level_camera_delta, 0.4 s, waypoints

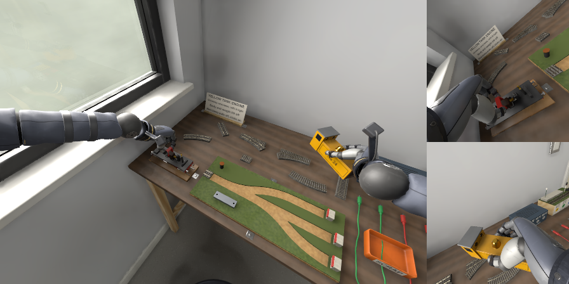R 398 422 371, -20 64 74, 97 0 26, 41, tips 14 15 124, 20 70 126, 4 71 126, -12 71 122, -28 83 109. L -175 523 466, 0 100 0, -53 0 -85, 11, tips 15 -29 124, 15 -64 125, 6 -45 63, -10 -41 57, -22 -41 52. Base. Camera 615, 0 72 70, 100 0 0

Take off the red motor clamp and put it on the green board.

R500500500500500500485t501521496i500488497m500493497r500497499l500499500 L500480500500500500489t504462482i508540478m500500500r500500500l500500499 B500500500
